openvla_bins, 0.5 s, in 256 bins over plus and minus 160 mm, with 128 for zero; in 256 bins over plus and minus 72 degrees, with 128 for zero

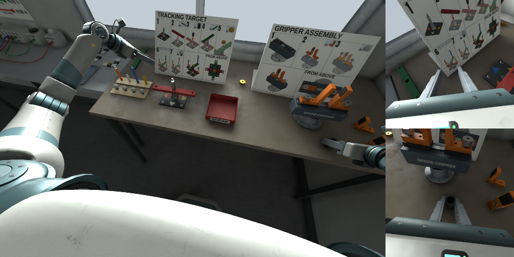R 569 58 600, 13 -14 98, 98 16 -11, 28. L -234 -368 778, 53 -1 85, 67 62 -40, 52. Base. Camera 561, 0 -54 -84

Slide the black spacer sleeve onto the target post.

125 120 117 128 127 127 37 128 128 128 128 128 128 103 128 128 128
